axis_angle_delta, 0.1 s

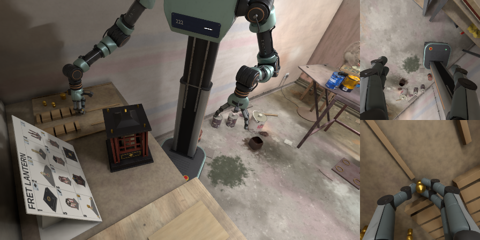R 398 -508 881, 6 2 -100, 92 38 6, 5, tips 0 -14 145, 12 11 146, -12 6 145. L 270 286 1055, 0 0 -100, 0 -100 0, 126, tips 0 75 145, 12 -74 147, -12 -74 147. Base. Camera 1045 262 1669, -71 -21 -67, -37 92 11

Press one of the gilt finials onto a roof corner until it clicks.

right position: 0.1 0.0 1.8; gripper: 0.0; thumb: 0.0 0.5 -0.2; index: 0.0 -0.6 -0.2; middle: 0.0 -0.3 -0.1
left position: 0.0 0.0 0.0
base: 0.0 0.0 0.0
